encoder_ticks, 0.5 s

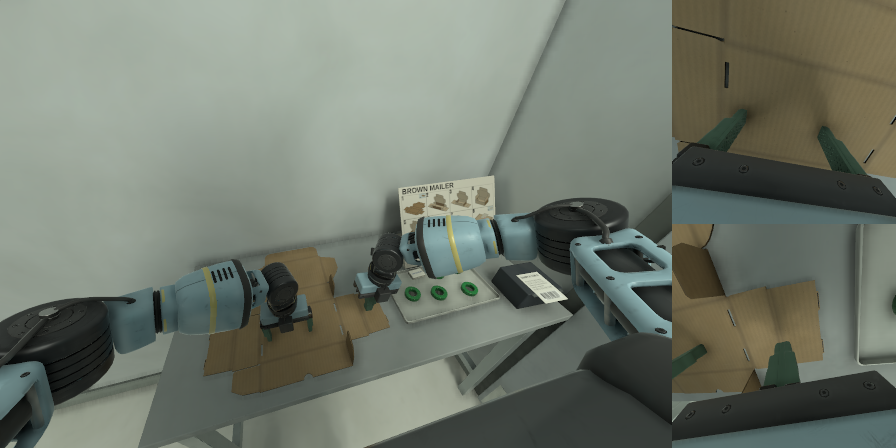R joints 101 41 -116 96 89 -55 54, 466 -205 51, 1 15 -99, 1 -99 -15, 0. L joints 88 10 -104 77 78 -70 70, 467 23 15, 0 0 -100, 0 -100 0, 100. Torso joints 490. Base. Head -15 37. Camera 132 -21 627, 77 -20 -61, -25 -97 0
3192,2514,732,3145,3057,1424,2667,0,3050,2166,864,2919,2934,1248,2844,100,490,0,0,2048,1882,2474

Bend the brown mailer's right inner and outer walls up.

3179,2521,691,3075,3018,1399,2622,0,3040,2161,860,2905,2931,1256,2839,100,489,0,0,2048,1883,2474
